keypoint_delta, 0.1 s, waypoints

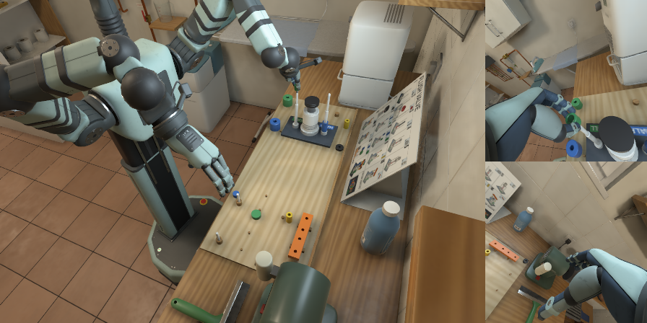R -109 465 383, 0 100 0, 81 0 -59, 81, tips 13 -10 103, 18 89 104, 3 90 105, -11 90 102. L 135 660 937, 30 95 5, 19 -1 -98, 14, tips 12 -23 104, 20 -49 105, 5 -51 105, -9 -36 47. Base. Camera 883, -7 75 66, 100 9 0

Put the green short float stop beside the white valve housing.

R500500500 L497517499503498516509498488t502486496i498508497m500506498r500501500 B501500500
